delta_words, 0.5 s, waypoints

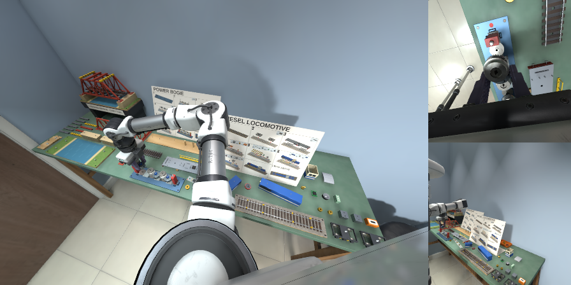R -351 569 388, 1 100 0, 29 0 96, 35. Base. Camera 674, 0 73 68, 100 0 0

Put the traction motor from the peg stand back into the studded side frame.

R left 1 down 13 near 2 tipaway 0 close 35 B500500500
